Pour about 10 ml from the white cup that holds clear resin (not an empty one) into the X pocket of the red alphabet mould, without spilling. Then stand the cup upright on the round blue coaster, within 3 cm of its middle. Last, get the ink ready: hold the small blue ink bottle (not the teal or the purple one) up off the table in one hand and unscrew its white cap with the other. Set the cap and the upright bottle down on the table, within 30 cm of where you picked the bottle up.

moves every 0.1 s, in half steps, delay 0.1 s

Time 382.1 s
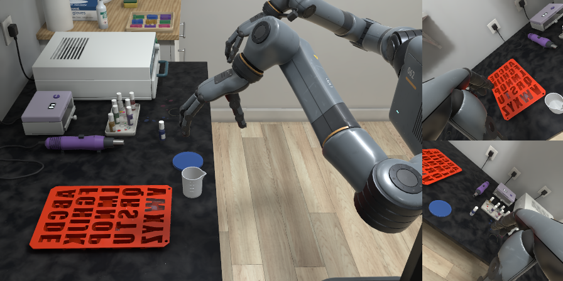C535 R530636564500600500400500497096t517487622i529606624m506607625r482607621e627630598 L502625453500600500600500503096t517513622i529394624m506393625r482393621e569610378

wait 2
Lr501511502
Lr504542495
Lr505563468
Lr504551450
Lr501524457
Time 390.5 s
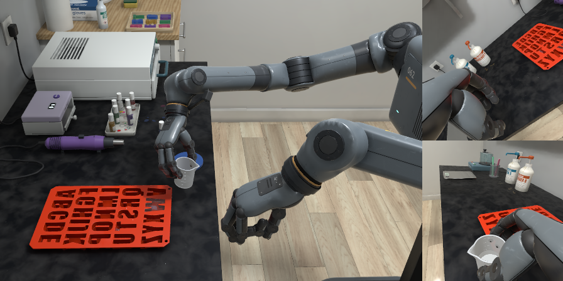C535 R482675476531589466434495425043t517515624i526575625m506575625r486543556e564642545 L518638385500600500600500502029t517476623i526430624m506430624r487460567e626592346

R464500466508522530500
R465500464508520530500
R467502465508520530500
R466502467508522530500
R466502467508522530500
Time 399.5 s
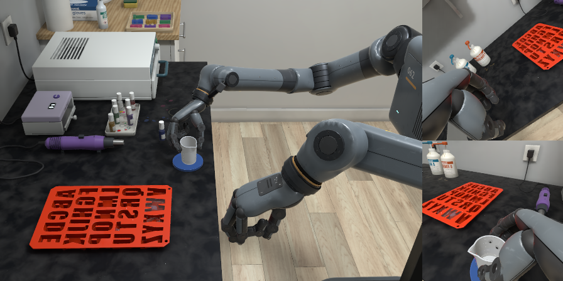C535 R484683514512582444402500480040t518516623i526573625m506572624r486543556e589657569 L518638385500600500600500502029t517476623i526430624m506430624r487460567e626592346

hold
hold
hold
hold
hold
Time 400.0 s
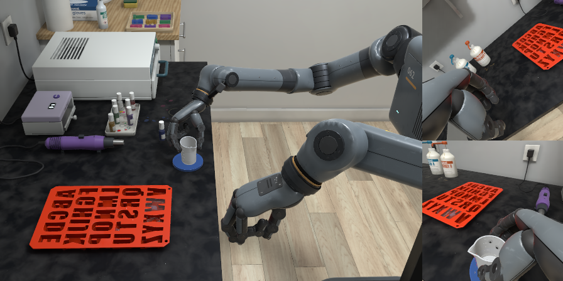C535 R484683514512582444402501480040t518516623i526573625m506572624r486543556e589657569 L518638385500600500600500502029t517476623i526430624m506430624r487460567e626592346

hold
Rt500508499
hold
hold
hold
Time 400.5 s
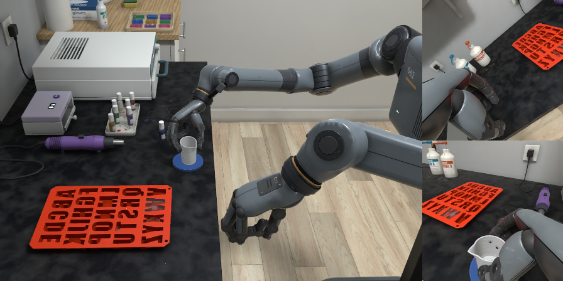C535 R484683514512582444402501480040t517516623i526573625m506573624r486543556e589657569 L518638385500600500600500502029t517476623i526430624m506430624r487460567e626592346

hold
R500504500
R500508500
R500510500
R501510498
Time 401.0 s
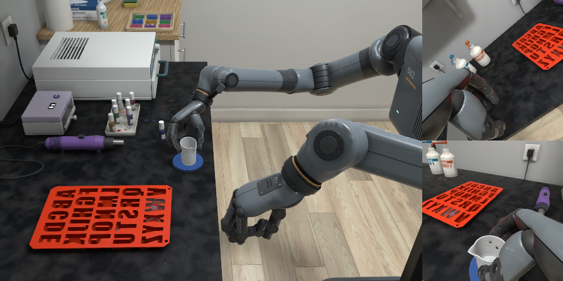C535 R484684514512582444402501480040t517516623i526573625m506573624r486543556e589657568 L518638385500600500600500502029t517476623i526430624m506430624r487460567e626592346

R500498500
R500498500
hold
hold
hold
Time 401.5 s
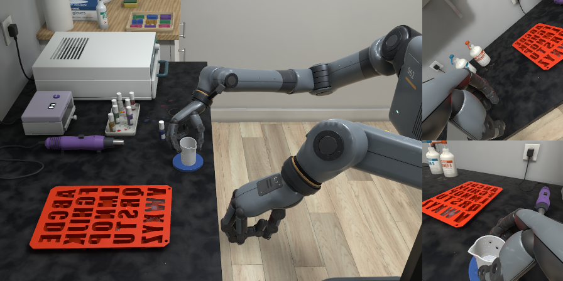C535 R484684514512582444402501480040t517516623i526572624m506572624r486543556e589657568 L518638385500600500600500502029t517476623i526430624m506430624r487460567e626592346

hold
hold
hold
hold
Ri500497500
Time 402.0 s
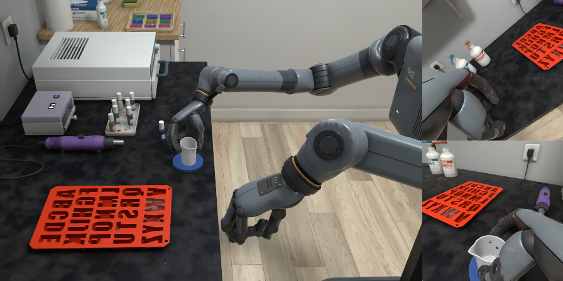C535 R484684514512582444402501480040t517516623i526572624m506572624r486543556e589657568 L518638385500600500600500502029t517476623i526430624m506430624r487460567e626592346

R502500499t500503500i500499500m500498500
Rt500499500i500500499m500501500
Ri500501500
Rt500499500i500502500m500502500
Rt500498500i500502500m500502500
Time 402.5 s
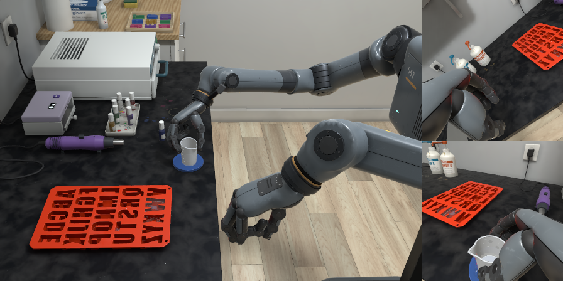C535 R485684514512582444402501480043t517514623i526574624m506574624r486543556e589657568 L518638385500600500600500502029t517476623i526430624m506430624r487460567e626592346

Rt500496500i500504500m500504500
Rt500490500i501511500m500511500r500498504
Rt500489500i501513500m500513500r500497506
Rt500494500r500498508
hold
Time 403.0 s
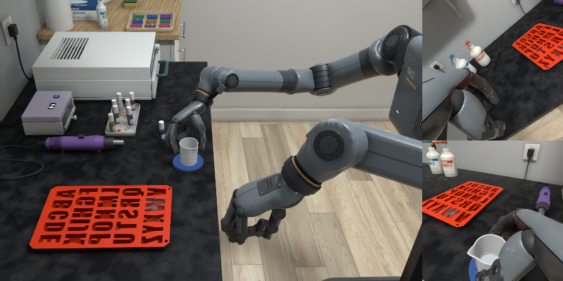C535 R485684514512582444402501480066t517504624i527586625m506586625r487540561e589657568 L518638385500600500600500502029t517476623i526430624m506430624r487460567e626592346

Rt500501500r500500504
hold
R499494504
R497486510r500500501
R496468520
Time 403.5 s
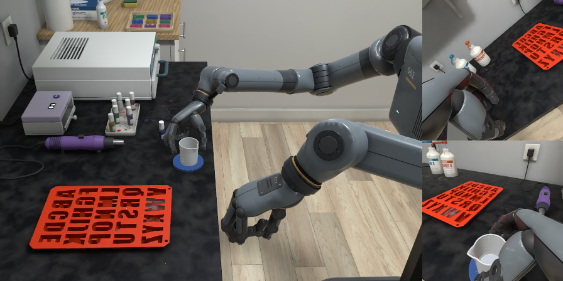C535 R485684514512582444402501480068t517504623i527589624m506589624r487540566e589657569 L518638385500600500600500502029t517476623i526430624m506430624r487460567e626592346

R494450527
R493438529
R494434527
R496446520
R498464512
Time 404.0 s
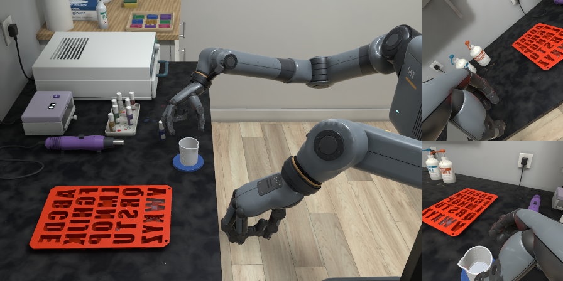C535 R483670521512582444402500480068t517504624i527589624m506589624r487540567e587652572 L518638385500600500600500502029t517476623i526430624m506430624r487460567e626592346

R498482506
hold
hold
hold
hold
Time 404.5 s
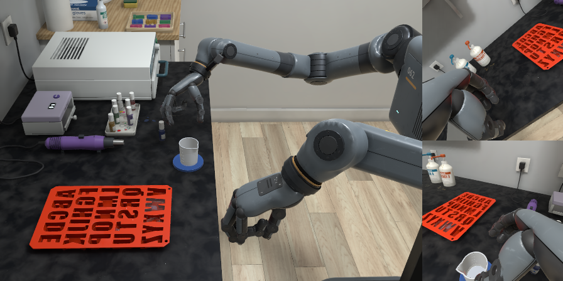C535 R483666522512582444402501480068t517504624i527589624m506589624r487540567e586650573 L518638385500600500600500502029t517476623i526430624m506430624r487460567e626592346

hold
hold
hold
hold
Rt500497500i500504501m500492498
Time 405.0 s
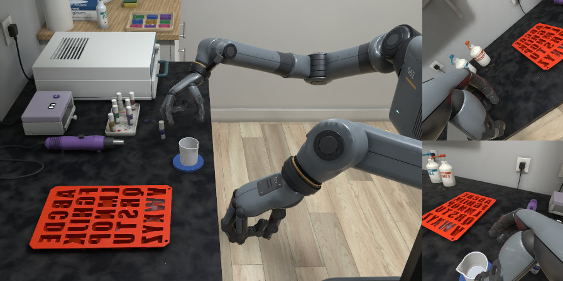C535 R483666522512582444402501480068t517504624i527589624m506589624r487540567e586650572 L518638385500600500600500502029t517476623i526430624m506430624r487460567e626592346

Rt500492500i501509501m500471487
Rt500486499i501513500m500461469
Rt500486498i501512498m500467458
Rm500484465
hold
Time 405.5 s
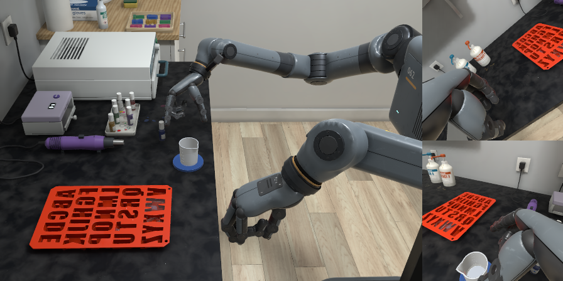C535 R483666522512582444402501480068t517490622i529603624m506546587r487540567e586650572 L518638385500600500600500502029t517476623i526430624m506430624r487460567e626592346

hold
hold
hold
hold
hold
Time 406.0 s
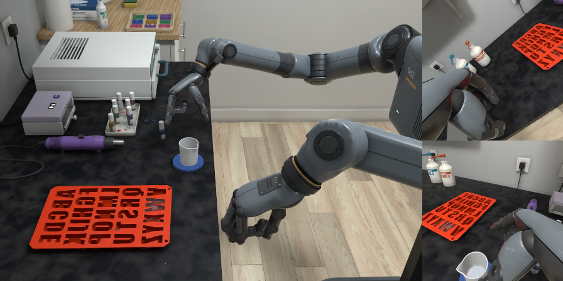C535 R483666522512582444402501480069t517488622i529601625m506544575r487540567e586650572 L518638385500600500600500502029t517476623i526430624m506430624r487460567e626592346

hold
R497500510496504499500t500512502i500497500 L499500504500504500500m500501500
R492500520492508498500t500518502i499491500 L497500511500508500500t500495500i500502500m500503500r500500498
R486502538489512495500t500517501i499491499 L496500522500514500500t500500501i500501500m500501500r500500499
R479504554485516493500t500513500i499493498 L493500531500522500500t500495499i500503499m500502499r500500499
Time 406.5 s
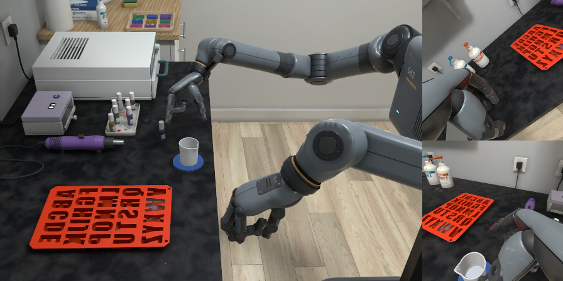C535 R482666524511581442402501483057t517497623i528596626m506544575r487540567e586650573 L518638386500600500600500500028t517475623i526430624m506431624r487460567e625593346

R473506569480522492500t500512500i499493499 L488500540500530500500t500502500i500500501m500499500r500500501
R469506576476526489500t500509500i499489500 L486502546500534500500i500499500
R467506580476528489500t500507500i499487500 L487504548500536500500
R467504580476528491500t500503500i499488500 L487502548500536500500
R467504580476526491500t500504500i500495500 L487500550500536500500
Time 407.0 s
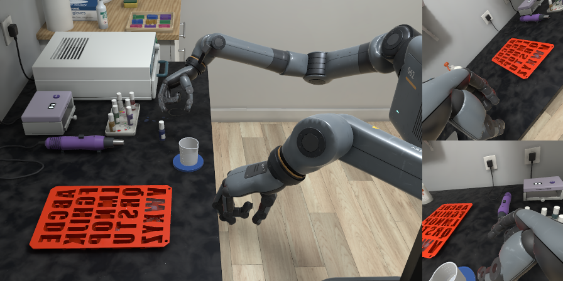C535 R474667542504567426400508502031t517515623i527580625m506544575r487540567e586649573 L515639397500600500596500472027t517475623i526431624m506431624r487460567e617602345

R469508576478524489500t500501500i500496500 L487500548500536500500
R474518559481522492500t500502500 L487502548502536501500
R480528540485518493500t500499500i500500501 L487502548502534501500
R487542515491512495500t500503500i500496500m500500499r500500499 L487502548500534500500
R491552495t500502500i500499500r500500501 L487502548500536500500
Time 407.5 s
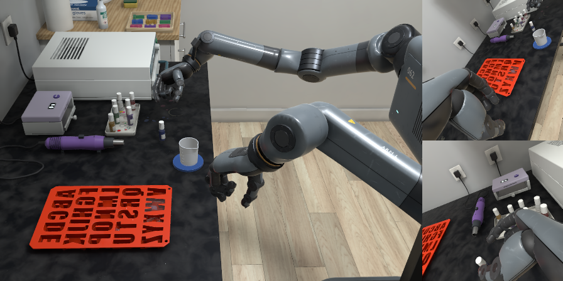C535 R466670559492551414404519520025t517518624i526573625m506544575r487540567e580645570 L511639411500600500581500442028t517475623i526431624m506431624r487460567e605611348

R496558486500502500500t500503500i500496499r500501500 L486502546500536500500
R497550482i500501500r500500501 L486500546500534500500
R500536487 L488500547500534500500
R500520492 L488500547502534501500
R499508496 L487500548502534501500
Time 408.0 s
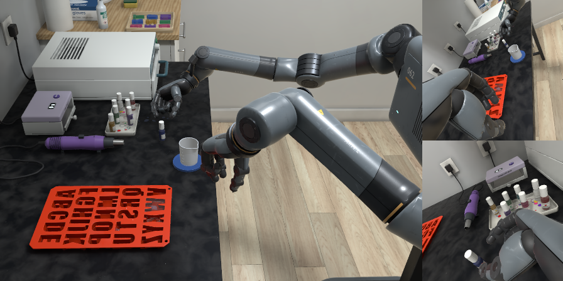C535 R465683556490549414405520522021t517520624i526572625m506544574r487540567e579648566 L508639424500600500558500418028t517475623i526431624m506431624r487460567e591617355

Rr500500499 L487502548500536500500e453506538
L487502548500536500500e455500539
L487500548500534500500
R502500501 L487500548500534500500
L487500548500536500500
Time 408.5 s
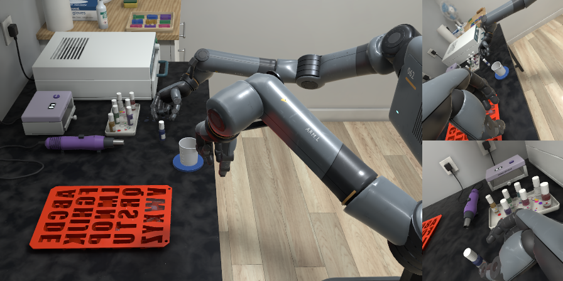C535 R465684556490550414405520522021t517520624i526572625m506544574r487540566e579649565 L504640438500600500524500403028t517475623i526431624m506431624r487460567e576619369

L485500548502536501500
L486502546502534501500
L489502543500530500500
L493500536499526502500
L495500524499518502500
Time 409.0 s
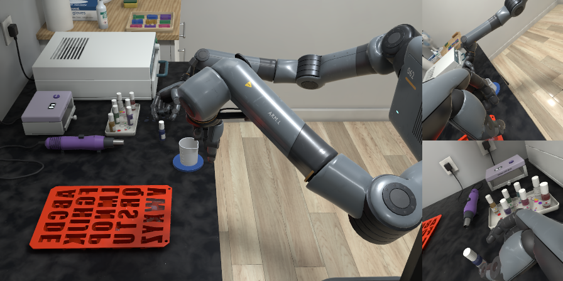C535 R465684556490550414405520522021t517520624i526572625m506544574r487540566e579649565 L501640450501600500495500400028t517475623i526431624m506431624r487460567e568618380

L496500513500510500500
hold
hold
hold
hold
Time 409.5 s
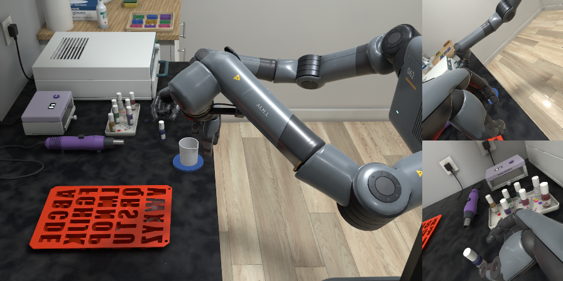C535 R465684556490550414405520522021t517520624i526572625m506544574r487540566e579649565 L500640453500600500486500401028t517475623i526431624m506431624r487460567e565618385

hold
R499504496t500501500i500498500
R497510489t500506499i499494499m500500499r500500499
R494518477t500501500i500499500m500500501r500500501
R493524469t500505499i500496499m500500499r500500499
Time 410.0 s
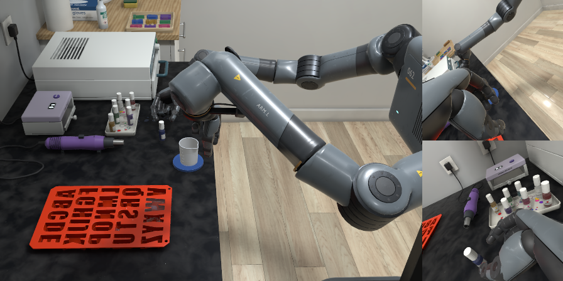C535 R464686554490550414405520522016t517523623i525568625m506544574r487540566e578650564 L500640453500600500486500401028t517475623i526431624m506431624r487460567e565618385

R493526467t500499500i500501500m500500501r500500501
R495524467
R497518474t500498501
R498510485
R500504492
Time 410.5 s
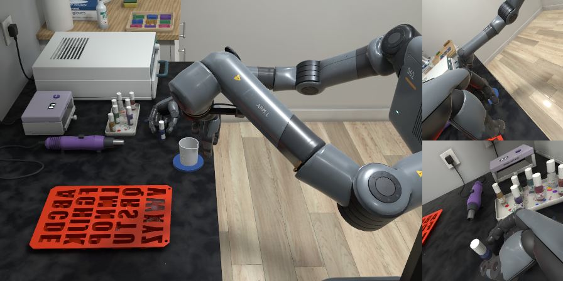C535 R463691547490550414405520522017t517523623i526569624m506544575r487540567e578652561 L500640453500600500486500401028t517475623i526431624m506431624r487460567e565618385

hold
hold
Rt500504500i500499501
Rt500506500i500497501
Rt500506500i500496500
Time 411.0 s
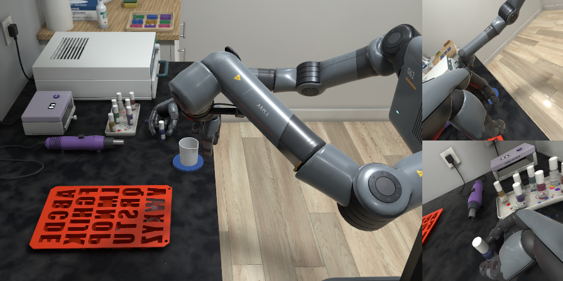C535 R463692546490550414405520522017t517523624i526569625m506544575r487540567e578652560 L500640453500600500486500401028t517475623i526431624m506431624r487460567e565618385

Rt500505500i500493500
Rt500505500i500494500
Rt500505500i500494500
Rt500501499i500498499
Rt500504498i499494498m500500499r500500499
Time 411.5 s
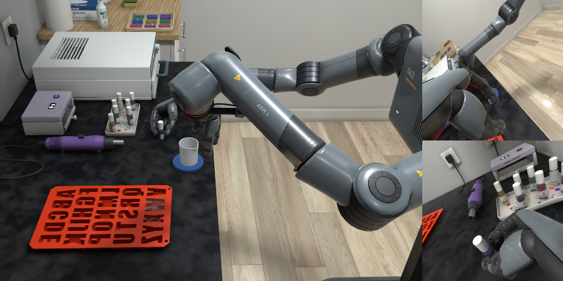C535 R463692546490550414405520522006t517531624i525562626m506544575r487540567e578652561 L500640453500600500486500401028t517475623i526431624m506431624r487460567e565618385

Rt500508498i499491497m500500497r500500497
Rt501510498i499490497
Rm500500497r500500497
Rt502510497m500500497r500500497
Rm500500497r500500497
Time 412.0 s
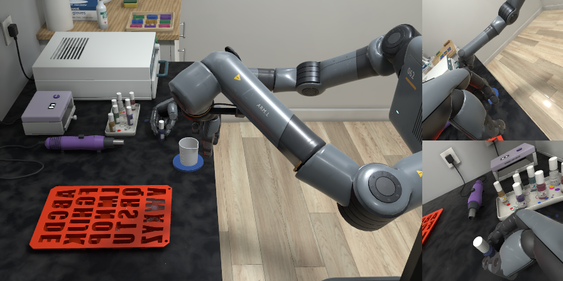C535 R463692546490550414405520522004t516531624i525560625m506544572r487540564e578652561 L500640453500600500486500401028t517475623i526431624m506431624r487460567e565618385

Rm500500497r500500497
hold
Rt502509498m500500497r500500497
hold
Rm500500497r500501498
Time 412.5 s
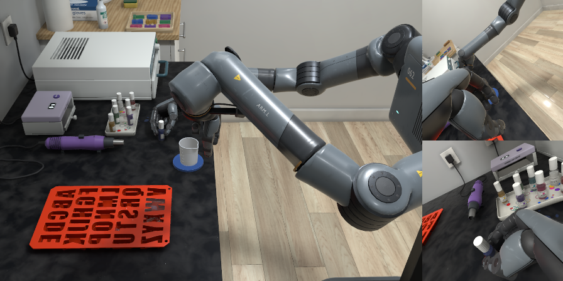C535 R463692546490550414405520522004t516532623i525561625m506544568r487540560e578652561 L500640453500600500486500401028t517475623i526431624m506431624r487460567e565618385

hold
R500496500m500501498r500501499
R500486500
R500470500
R500446500m500500499r500501499e510492522
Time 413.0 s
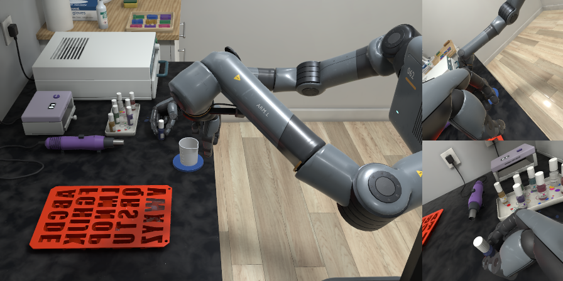C535 R463690546490550414405520522005t516532623i525561625m506545564r487542557e579652562 L500640453500600500486500401028t517475623i526431624m506431624r487460567e565618385

R500428500e511486526
R502420501
R503420497
R505428491
R511442478
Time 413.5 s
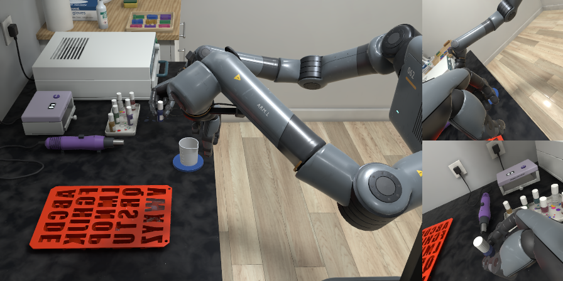C535 R463672545490550414405520523005t516532623i525561625m506545563r486542556e581650567 L500640453500600500486500401028t517475623i526431624m506431624r487460567e565618385

R521464458
R531482440500498500500
R538496430
R540502424
R540504424498496501500
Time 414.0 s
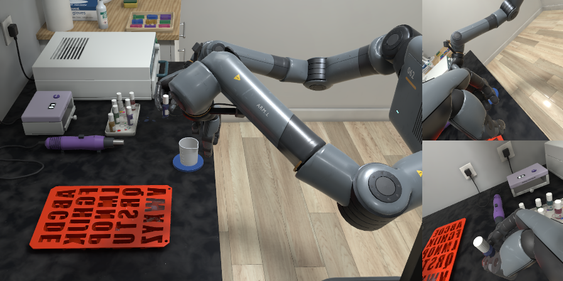C535 R469664533491551414405520522005t516532623i525561625m506545563r486542556e587653570 L500640453500600500486500401028t517475623i526431624m506431624r487460567e565618385

R539502426
R539502426
R541502427500498500500 L501500502500502500500
R541502427500496500500 L502500507500504500500
R540502424 L499502516500508500500
